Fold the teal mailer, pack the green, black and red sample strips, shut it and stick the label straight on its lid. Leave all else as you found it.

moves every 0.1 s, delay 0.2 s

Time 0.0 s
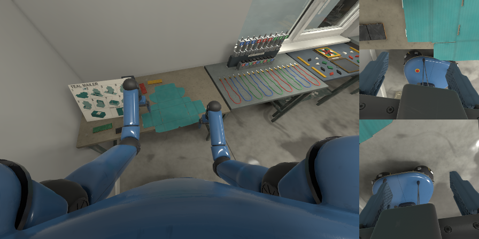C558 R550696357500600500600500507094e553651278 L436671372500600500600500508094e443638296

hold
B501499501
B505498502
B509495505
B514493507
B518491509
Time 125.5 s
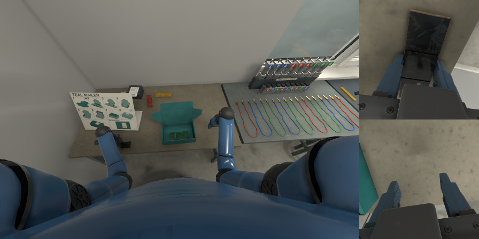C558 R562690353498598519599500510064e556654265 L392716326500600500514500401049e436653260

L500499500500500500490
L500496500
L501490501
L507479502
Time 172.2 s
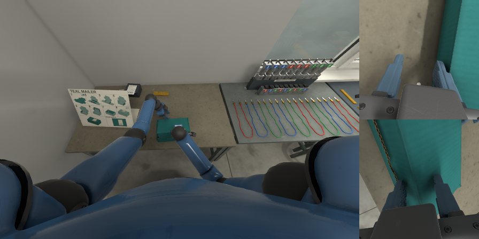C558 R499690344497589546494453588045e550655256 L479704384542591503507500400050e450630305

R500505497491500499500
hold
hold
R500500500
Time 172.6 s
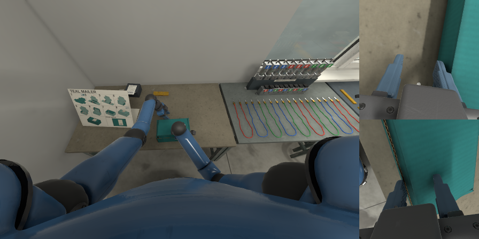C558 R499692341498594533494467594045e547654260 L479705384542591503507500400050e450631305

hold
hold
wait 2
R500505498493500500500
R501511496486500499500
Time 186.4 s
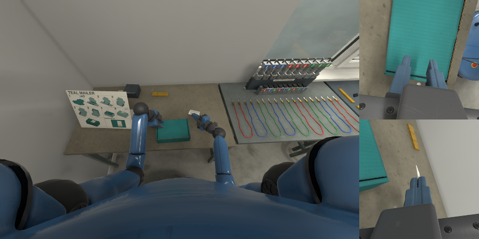C558 R522677369441529575511410543000e554655246 L473678351533593514508512401028e448652267

R457502465501486500500 L512498509496500499500
R458502465501486500500 L512498509496500500500
R458502465501486500500 L512497509496499500500
R461502467501488500500 L511497508496499500500
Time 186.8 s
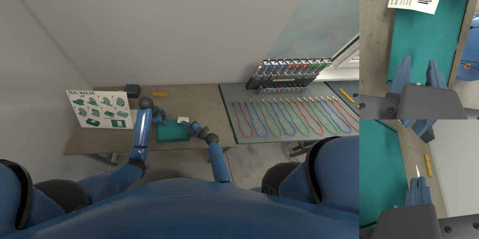C558 R503678353427528562502410543000e556654238 L478678355534594507508505400028e450649275

R477500480500492500500 L507499504
R493500493 L502500501
L500499500500500499500
hold
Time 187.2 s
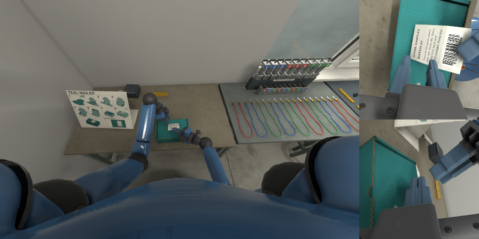C558 R490678342419528551496410542000e559654235 L482677358534594503509500400028e452647281

hold
hold
L500500500
R502503500 L503504501
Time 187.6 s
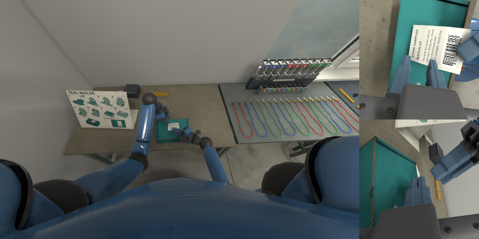C558 R490678342419528551496410543000e559654235 L482677358535594503509500400028e452647281

R505510499500501500500 L509510501
R506516498499501500500 L513513501
R503519499497501499500 L514514502
R501518500497501499500 L513515502
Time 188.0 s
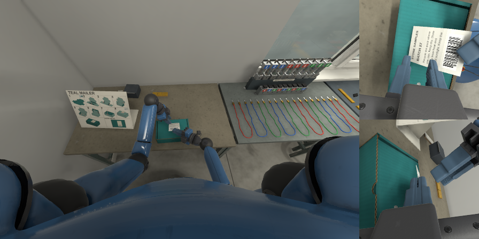C558 R491681341419528551496410543000e559654235 L485680358535594503509500400028e453647280

R500515500497500500500 L510517501500501500500
R500513500496500500500 L506518500
R500512500496500499500 L504519500
R500509500 L503519500
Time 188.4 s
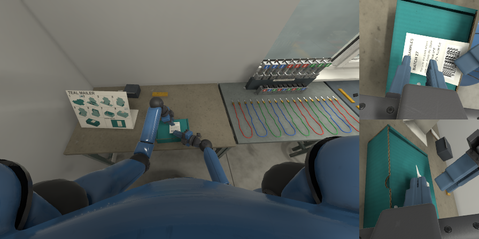C558 R492689341419531551496412547000e558654235 L489687359534594502508499400028e454647280

R500504500499500500500 L502518499499500500500
L500517499498500500500
L500515499498500500500
L500511499498499500500
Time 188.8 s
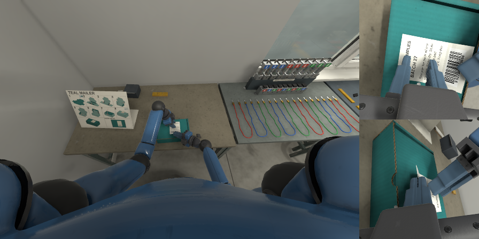C558 R492692341420533550496413550000e558654237 L491695359534594501508498400028e454647280

hold
hold
R500499500500500500514 L500511499498500500500
hold
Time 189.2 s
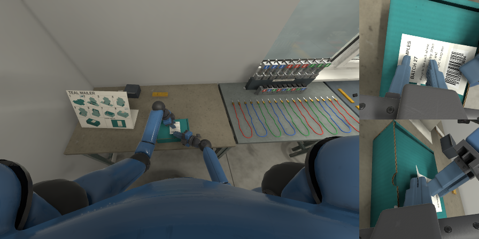C558 R492693342420533550495414550000e558654238 L491696359535594500509497400028e455646282

L500511498498500500500
R500499499
R500499499 L500511498501500501500
L500511498504500501500
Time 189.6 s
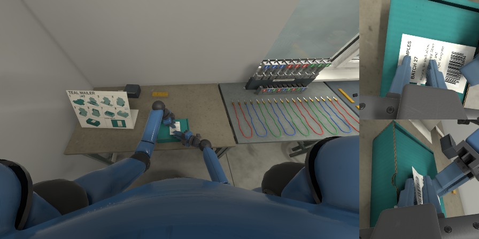C558 R492692342420533550495413550014e558654238 L491696360535594499508496400027e455646282

R500500501 L500511498505500500500
R500499500 L500511498504500500500
R500498496 L500510498502500501500
R501496490
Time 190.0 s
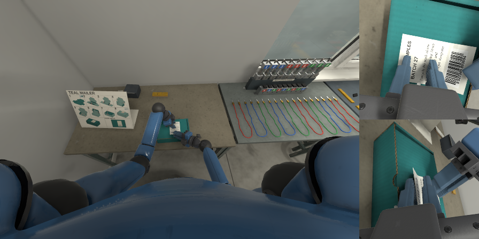C558 R492692341420533550495413550014e558654237 L491696359535594506509504400028e454648279

R503493486497502500500 L500510498497500500500
R507491484494504500500 L500509498495500499500
R519489486491508500500 L500500496496500500500
R530487490490512501500 L500492493
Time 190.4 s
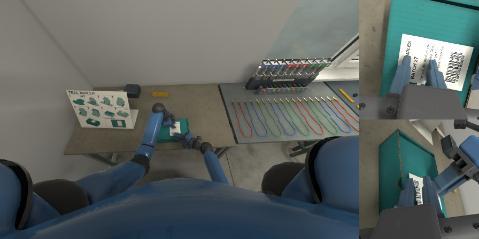C558 R493689336421535550496415553014e560653232 L491696359534594505509503400028e454648278

R530488495491511501500 L501490489
R527492498492510501500 L501492484
R525494500493509501500 L501495481
R522495501494508500500 L501497482
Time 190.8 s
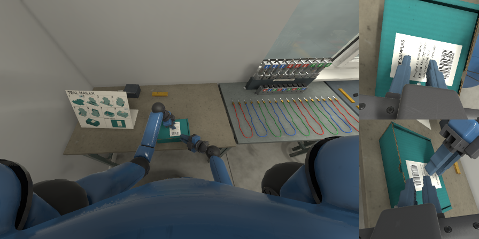C558 R505684331429542557506423564014e560650220 L491694355534594503509500400028e454648276

R514497501496505500500 L501506488502500500500
R505500501499502500500 L501513494505500500500
L500514497504500500500
R499500500 L500512499
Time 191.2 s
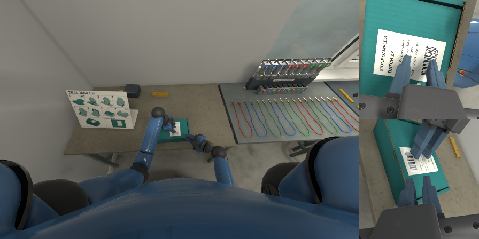C558 R513682332434546560513428569014e557649217 L491695348534594505509502400028e453651269

L500509500
L500509500499500500500
L500509500495500500500
L500509500491500500500
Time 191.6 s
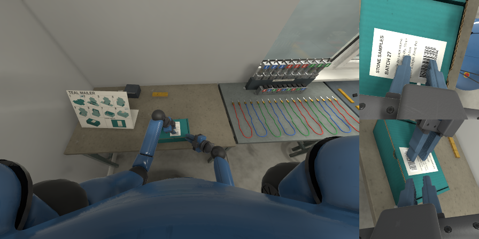C558 R513682332435545561513428568014e557649218 L491697349534594508509505401027e453652268

L500509500493500500500
hold
hold
hold
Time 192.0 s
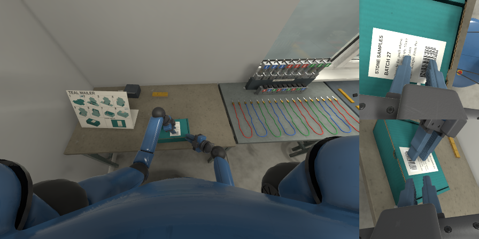C558 R512682332435545561513428568014e557649218 L491697349534594501509498400027e453651271

hold
R500501503
R500501504
hold
hold
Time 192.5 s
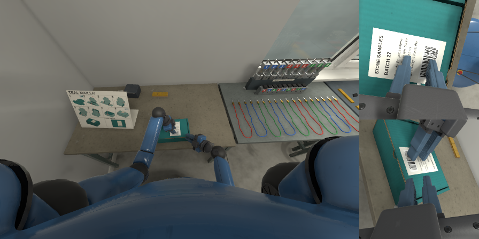C558 R513683333435545561513428568014e557649218 L491697349534594501509498400027e453651271

R510499507498502500540 L499494499498500500540
R519496512497504500540 L494480499499500500540
R522494513498504500540 L480475500502500500540
R521495511498504500540 L466480497505500500540
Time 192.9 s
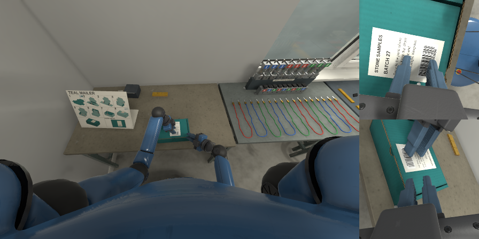C558 R515682334436546561515429569014e556649218 L491694348534594501509497400028e453651271

R521494510497505500540 L458484495507500500540
R521494510497505500540 L456487495508500500540
R522495511497505500540 L455488497508500501540
R522495512497505500540 L455488497507500501527
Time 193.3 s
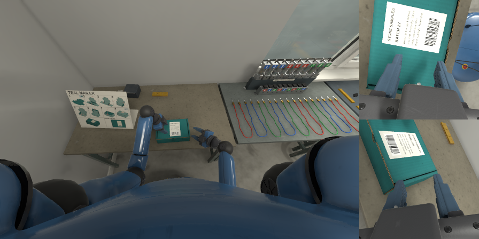C558 R525679339440549563519432571052e552650222 L475686347534594509509506401060e450652266

R522495512497504500500 L456489497507500501500
R520495511498504499500 L459489497507500501500
R512497506499503499500 L475493498505500501500
L492498499
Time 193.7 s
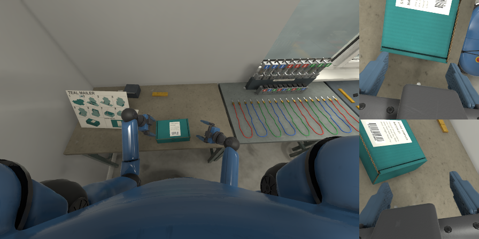C558 R535677344444552565524435572094e549652227 L456680345533592520509518402094e445654259

hold
hold
hold
hold
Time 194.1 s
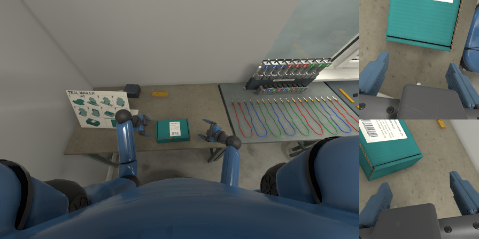C558 R537677345446552566525435572094e549653229 L451679345533592522508521403094e445654258

R500500499
R499500498
hold
hold
hold
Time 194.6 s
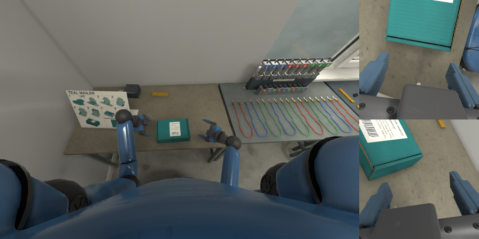C558 R537677345446552566525435572094e549652229 L452679345533592522508521403094e445654258

hold
hold
hold
hold
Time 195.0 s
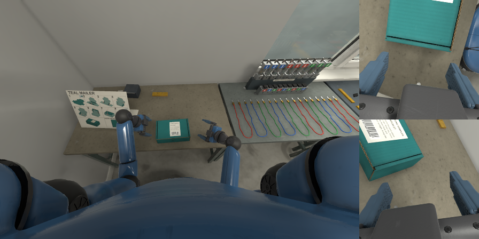C558 R537677345446552566525435572094e549652229 L452679345533592522508521403094e444654258

hold
hold
hold
hold
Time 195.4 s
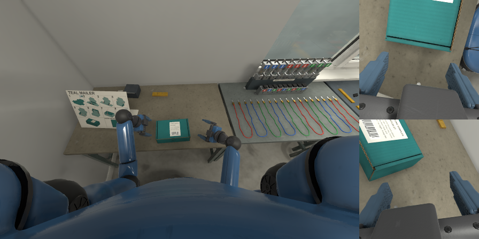C558 R537677345446552566525435572094e549652229 L452679345533592522508521403094e445654258

done
